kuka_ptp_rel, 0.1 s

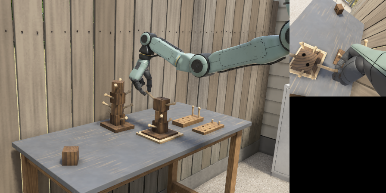R joints -11 63 48 9 -105 -74, 776 143 211, 3 -45 -89, 7 89 -45, 3, tips 20 40 148, 22 71 150, 8 53 78, -13 51 70. Torso joints 673. Camera -493 1048 569, 79 -56 -24, -57 -82 4

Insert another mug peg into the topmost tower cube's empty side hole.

PTP_REL {A1 -0.07, A2 -0.14, A3 0.23, A4 -0.02, A5 -0.09, A6 0.08}
GRIP(0.0)
